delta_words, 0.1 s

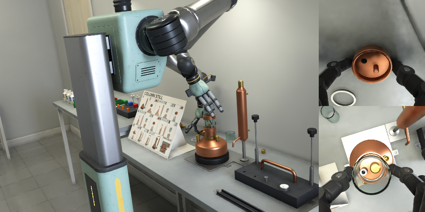R 177 425 1455, 36 93 10, 34 -3 -94, 47, tips 0 -34 145, 23 78 145, 0 31 147, -23 77 145. L 189 656 1803, 0 100 0, 99 0 -12, 57, tips 0 38 145, 23 -101 130, 0 -36 147, -23 -102 129. Base. Camera 674, -3 26 97, 99 11 0

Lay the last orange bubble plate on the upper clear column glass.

R left 1 up 7 open 7t500495500i500503499m500505500r500503499 L right 0 close 16t500498500i500499499m500503500r500500500 B500500500
